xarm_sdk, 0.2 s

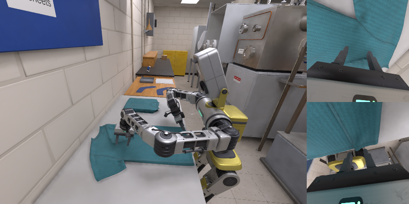R 178 -138 912, -47 1 -88, -3 -100 0, 34. L 574 102 925, 19 -2 -98, 97 16 18, 56. Base. Camera 365 760 1501, 4 -91 -41, -100 -6 4
right.set_servo_cartesian([177.7, -137.9, 912.4, 179.8, 27.8, -1.6])
right.set_gripper_position(266)
left.set_servo_cartesian([573.6, 101.8, 925.0, 169.4, 2.6, 98.7])
left.set_gripper_position(434)
base.move(0.0, 0.0, 0.0)

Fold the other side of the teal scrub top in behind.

right.set_servo_cartesian([181.1, -107.1, 917.8, 180.0, 28.2, -3.3])
left.set_servo_cartesian([579.8, 121.4, 927.0, 167.7, -3.0, 92.2])
left.set_gripper_position(422)
base.move(-0.2, 0.0, 0.0)
